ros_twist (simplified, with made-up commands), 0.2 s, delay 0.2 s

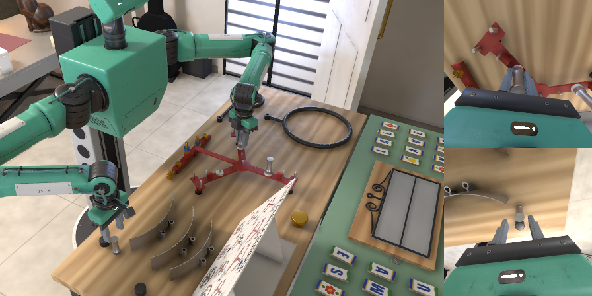R 355 -438 88, 0 0 -100, 0 -100 0, 44. L 477 147 78, 0 0 -100, 93 -36 0, 24. Base. Camera 968 -973 1006, -36 70 -62, 88 48 3

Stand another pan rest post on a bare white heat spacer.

right_twist: {linear: {x: 0.000, y: 0.000, z: 0.000}, angular: {x: 0.00, y: 0.00, z: 0.00}}
right_gripper: {position: 0.044}
left_twist: {linear: {x: 0.002, y: -0.001, z: 0.000}, angular: {x: 0.01, y: 0.00, z: -1.73}}
left_gripper: {position: 0.000}
cmd_vel: {linear: {x: 0.000, y: 0.000}, angular: {z: 0.00}}
